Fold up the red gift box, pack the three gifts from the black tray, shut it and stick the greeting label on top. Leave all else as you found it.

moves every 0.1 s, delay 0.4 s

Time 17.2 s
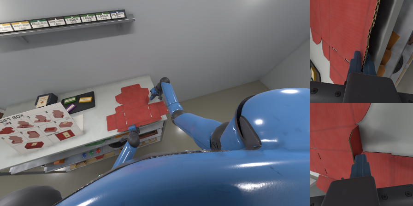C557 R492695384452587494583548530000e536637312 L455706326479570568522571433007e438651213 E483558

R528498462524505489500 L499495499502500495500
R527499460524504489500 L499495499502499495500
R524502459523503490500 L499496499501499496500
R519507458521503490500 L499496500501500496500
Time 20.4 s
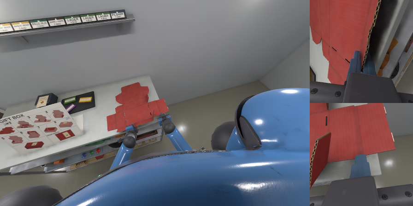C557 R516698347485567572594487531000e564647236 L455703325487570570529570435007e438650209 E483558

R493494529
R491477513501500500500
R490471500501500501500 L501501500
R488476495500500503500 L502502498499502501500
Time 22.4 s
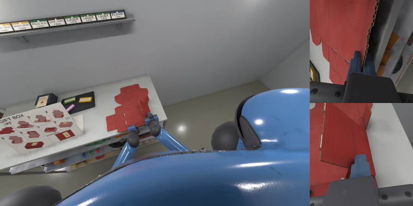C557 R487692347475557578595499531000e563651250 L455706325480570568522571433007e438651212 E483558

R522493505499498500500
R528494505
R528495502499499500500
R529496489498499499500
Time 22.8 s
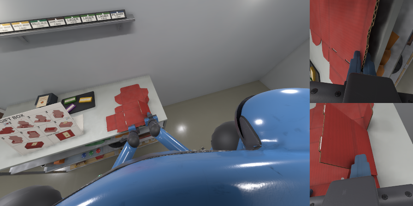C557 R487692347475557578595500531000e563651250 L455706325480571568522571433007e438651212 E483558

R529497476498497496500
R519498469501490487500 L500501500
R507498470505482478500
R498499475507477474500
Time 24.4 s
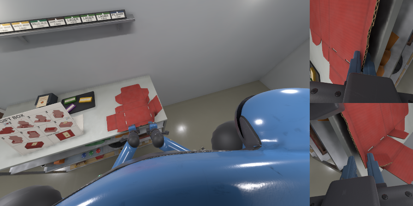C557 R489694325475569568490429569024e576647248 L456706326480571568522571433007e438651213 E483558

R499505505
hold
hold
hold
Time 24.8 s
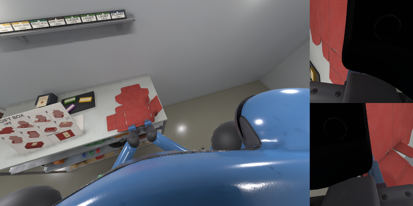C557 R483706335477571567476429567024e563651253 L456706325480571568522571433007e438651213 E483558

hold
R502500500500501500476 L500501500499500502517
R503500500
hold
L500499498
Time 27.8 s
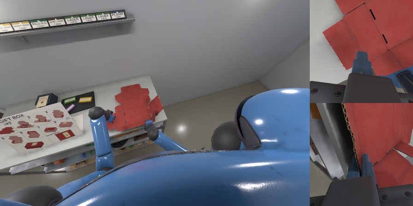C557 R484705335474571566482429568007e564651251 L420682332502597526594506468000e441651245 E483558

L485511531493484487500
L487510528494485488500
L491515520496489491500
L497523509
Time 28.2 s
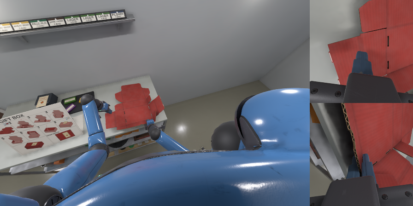C557 R485703335471570565487429570007e565650249 L410689350525596514597475503000e428642269 E483558

L501528502
L503529500
L509524502
L518515506
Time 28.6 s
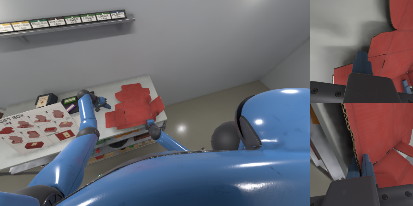C557 R485703335470570565488430570007e565650249 L404694362540591512587459526000e417629285 E483558

R500501500500500499500 L520502506
R499503500501500497500 L515487504
R498504499502500495500 L511482503500499499500
R498504499502499495500 L510486502501499496500
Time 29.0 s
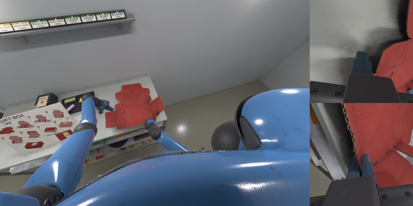C557 R485703335471570565488430570007e565650249 L406706363540591512587458526000e416625289 E483558

R498504499501499495500 L512492503502500494500
R498504499501499495500 L515495504502500494500
R499503500501500496500 L518498506501500495500
R499501500501499499500 L521501506501500495500
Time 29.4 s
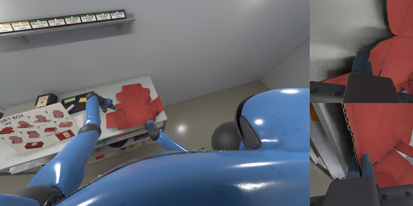C557 R485704335474570566485429569007e564650251 L412703365540591512587458527000e420628287 E483558

L524502507502500496500
L525503507501500498500
L525507507
L522513507
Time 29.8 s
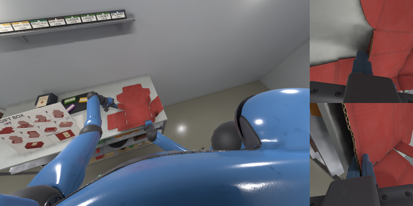C557 R484706335480571568480429568007e563651253 L419700367547587515583451526000e421628287 E483558

L515512505
L506505502
hold
hold
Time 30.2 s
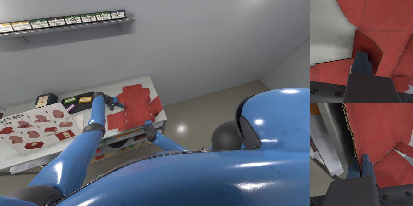C557 R484706335480570568480429567007e563651253 L429702371550585516581447525000e425628289 E483558

hold
hold
hold
R500500499
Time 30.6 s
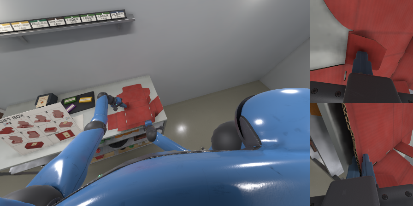C557 R484706335479570568480429567007e563651253 L433705372550585516581447525000e426627291 E483558

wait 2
L484485494501501501500
L470472487502501502500
R499500499 L471476478504499504500
L478484472505498507500
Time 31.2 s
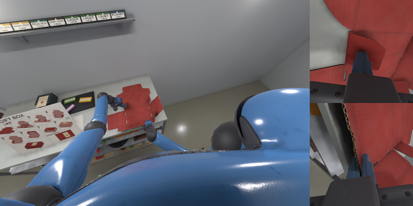C557 R484706335479570568480429567007e563651253 L433705372550585516581447525000e426627291 E483558

L482488469506498509500
R501498500499500502500 L486490466508497512500
R501497500499500503500 L490491462509497515500
R501496500499500504500 L493493458511496518500
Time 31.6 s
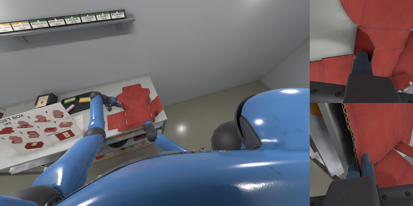C557 R484706335479570568479429567007e563651253 L424697366547586519583449523000e425634282 E483558

R501495500499500504500 L495496455513495521500
R501496499499500504500 L497498452514496522500
R501496500499500504500 L499498451514496522500
R501496500499501504500 L503502453512496522500
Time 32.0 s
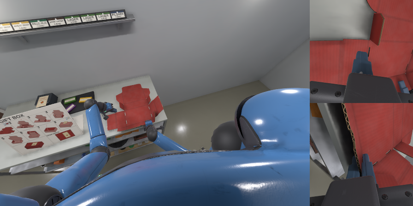C557 R484706335477571567481429568007e564651252 L418692351530590531590463522000e432647260 E483558

R501496500499501504500 L509507455511497520500
R501497501499500503500 L512513456511498517500
R501498501500500502500 L511520457511498515500
L517518471509498511500
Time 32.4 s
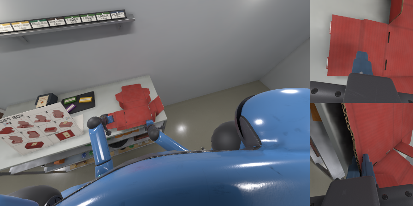C557 R484704335473570566485430569007e565650251 L416691331498587550597488523000e446653228 E483558

L526510492
L529504508
R499501501 L529500515
L518492518
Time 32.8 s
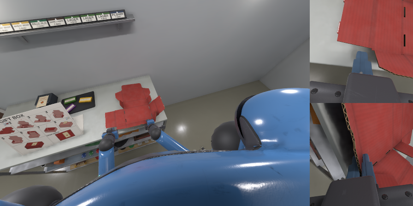C557 R485703335470570565488430570007e565650249 L420696312474573563596510528000e452646197 E483558

L502483519
L497479520
L502478522
L511482523
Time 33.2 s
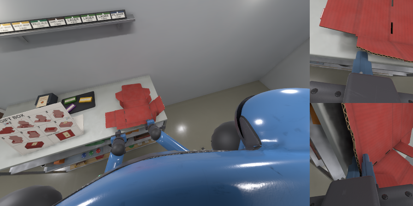C557 R485703335470570565488429570007e566650249 L433699312470570565595513529000e441646196 E483558

L519488522
L525494519
L529500514
L523501508
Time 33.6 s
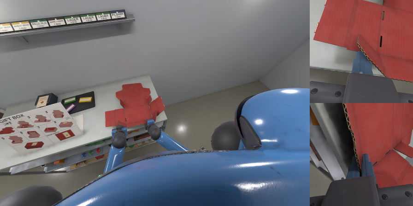C557 R485703335470570565490430570007e565650249 L434691321471570565595513529000e442649204 E483558

L510501502500501500500
L492500495
L474500488
L466504483
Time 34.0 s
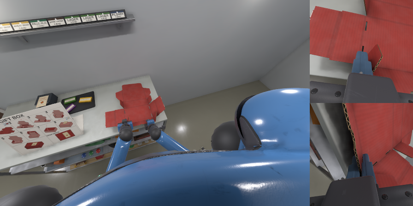C557 R485703335471570565489430570007e566650249 L444688329470570565595513529000e441651214 E483558

L466510480501500500500
L469515480502500500500
L471519481503500501500
L471521482503500501500
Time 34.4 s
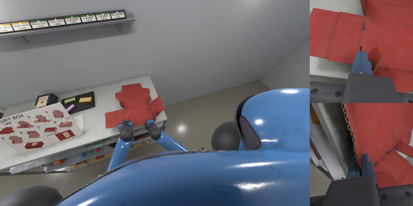C557 R485703335470570565488430570007e565650249 L441688328471570565595513528000e441651212 E483558

L471521482503500501500
L471522487504500502500
L472523494505501502500
L475517508505501502500
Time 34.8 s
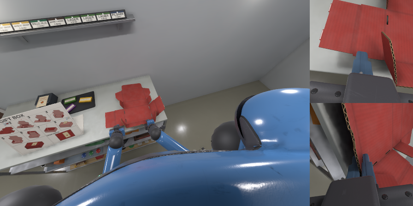C557 R485703335470570565488430570007e566650249 L427694320471568567595513528000e446648200 E483558

L481508525503500501500
L491493527
L501476514501500501500
R500500499500500499500 L509471505502500500500
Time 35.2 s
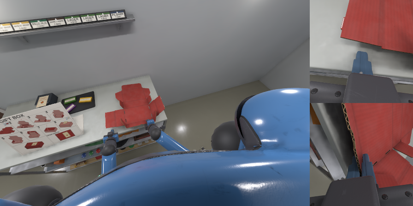C557 R485703335470570565488430570007e565650249 L414704314471564571595513528000e455646199 E483558

R500502498501499497500 L514476503502500497500
R499503498501499496500 L517481504502500496500
R499504499501499495500 L520485506502500497500
R498504500501499495500 L522489508503500497500
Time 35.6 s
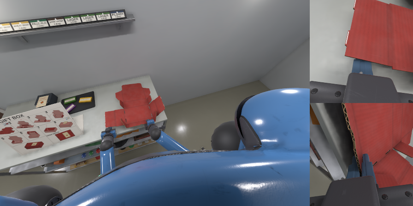C557 R485703335470570565489430570007e566650249 L410702322470561574595513528000e454649205 E483558

R498503501501499496500 L525492509503501496500
R498503500501498497500 L527495509502501496500
R498503499501498497500 L529498509502500496500
R498502498501499498500 L532500510502500497500
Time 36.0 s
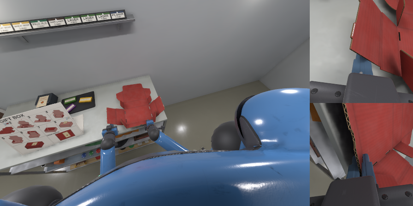C557 R485704335475570566486429569007e564650251 L417693325472560575595508529000e451648204 E483558

R499501499500499499500 L534500511
L534502511
L534505510
L525506508
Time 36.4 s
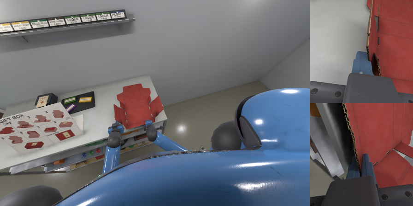C557 R484706335479571568480429568007e563651253 L429690328476558578596501529000e446649203 E483558

L512502504
L504499501501501499500
hold
L500499500501501499540
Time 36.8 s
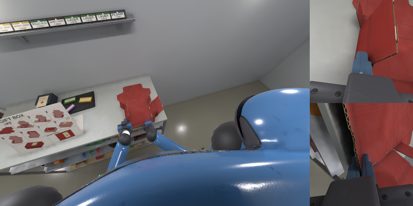C557 R484706335479571568480429568007e563651253 L444691333476558578596501529000e440650209 E483558

L494498497500501499500
L484495493
L477493490499501500500
L475494488
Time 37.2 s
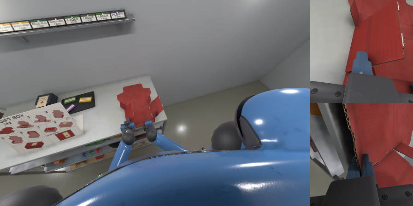C557 R484706335479570568480429568007e563651253 L446692334476557578596501529000e440650211 E483558

R500499500496500499500 L478491481496500498500
R500498502491500497500 L485487470490501494500
R499498503487500496500 L493483483485502490500
R499498503486500496500 L501478512481503485500
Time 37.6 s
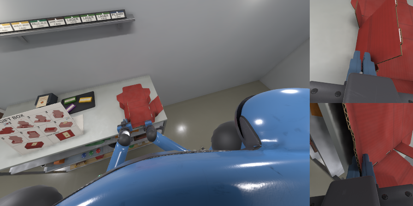C557 R484706335479571567479429568007e563651253 L440690331477558578596500528015e441649206 E483558

R499499503487500496500 L503479534479505483500
R499500503486500495500 L497487546480505485500
R500502502484498495500 L490495552482504487500
R500502501483497495500 L486500553484504488500
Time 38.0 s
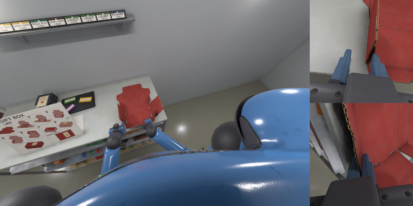C557 R484706336481579558477439576007e559652255 L434685323484570570596495526040e446648202 E483558

R500502499483496495500 L484502551486503490500
R500502499484496495500 L484503551487503490500
R501503499484497496500 L485507548488503491500
R502504499485496496500 L485513543491502494500
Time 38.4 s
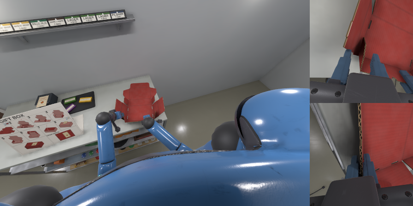C557 R483704337487590543477456587012e551653260 L433680339507588546595480524040e444652237 E483558

R501504499485495496500 L487518538494502495500
R500501501487497496500 L492525529495501496500
R500500501488499496500 L496530522497500498500
R500500501490499497500 L500530517498500499500
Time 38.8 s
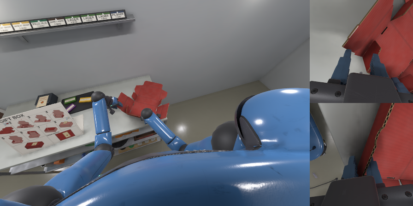C557 R483703339492597523476476594022e542652269 L427683361523594525592470525040e434643270 E483558

R500501500494499498500 L503525510
R500502500 L505520505
L506518503
L505515502
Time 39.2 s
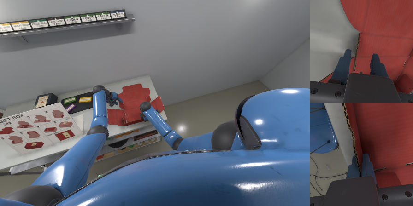C557 R483704339498600503472496596007e536651276 L423694374530594517591467526040e428630288 E483558

L503509502
hold
hold
hold
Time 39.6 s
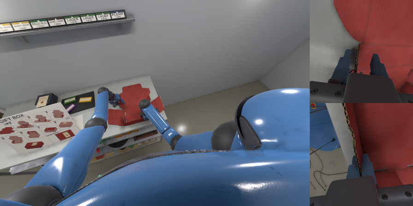C557 R483704340499600498471501596007e534650279 L425704378530594516591466526040e427623295 E483558

L496500498500500499494
L493500498500499499500
L494499499
hold
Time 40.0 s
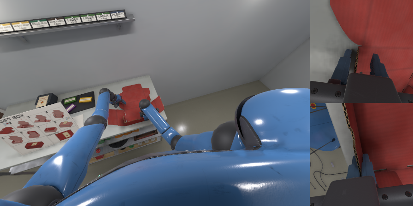C557 R483704339499600498471501596007e534650279 L426706378530594516591467526040e427622296 E483558

L500500500500500500494
hold
L500500500500500500494
hold
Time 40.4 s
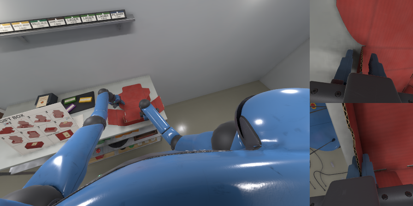C557 R483704340499600498471501596007e534650279 L424706377531594516590466527034e426622296 E483558

L500500500500500500494
hold
L500500500500500500494
hold
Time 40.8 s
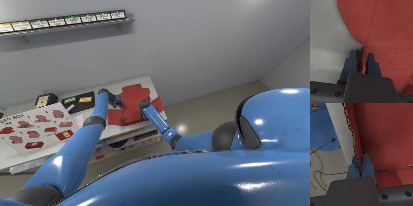C557 R483704340499600499471501596007e534650279 L424706377531594516590466527022e426622296 E483558

L500500500500500500497
hold
L500499500500500500497
hold
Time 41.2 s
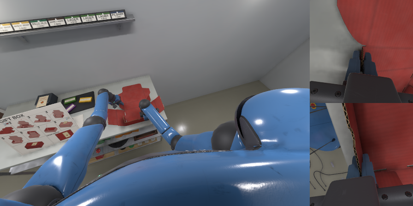C557 R483704340499600499471501596007e534650279 L424706377531594517590466527010e426622296 E483558

hold
L500500501
hold
L502496497500502503500
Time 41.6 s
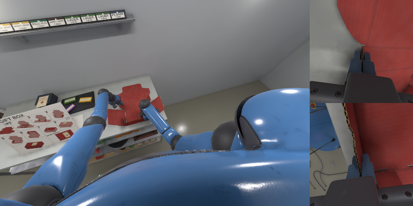C557 R483704339499600498471501596007e534650279 L424706377531594517590466527007e426622296 E483558

L503491493499505506500
L505489488498506507500
L506489485498506507500
R500502500 L507491483497505507504
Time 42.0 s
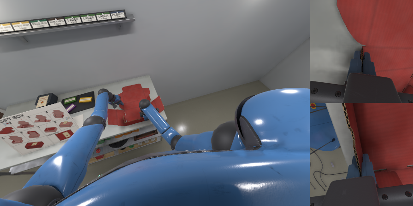C557 R483704340499600499471501596007e534650279 L424706377531594516590466527007e426622296 E483558

L508493483496504507500
L509496483496503507500
L509497482496503506500
L509499482496501506500
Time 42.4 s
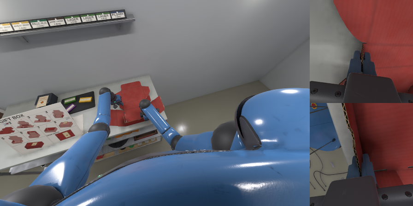C557 R483704339499600498470501596007e534650279 L424701374521597515595476522008e431630288 E483558

L510500482497499506500
L510502481497498505500
L510504482497497504500
L507503487497499502500
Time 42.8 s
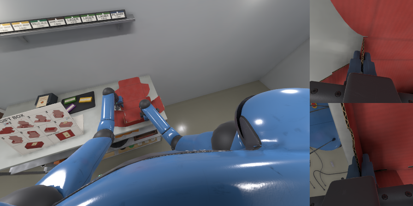C557 R483704339499600498470502595007e534650279 L427699367509599511597488521008e436636282 E483558

hold
L503502497
hold
L503502498499501500490
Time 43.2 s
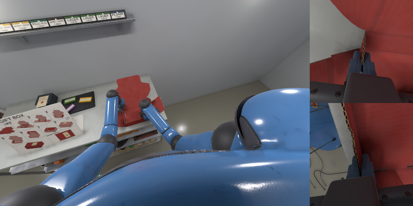C557 R483704339499600497470502595007e534650279 L430699361500600510596498526008e439640276 E483558

L503501497504500501500
L502501495511499502500
L502502493514499504500
L502502493515499505500
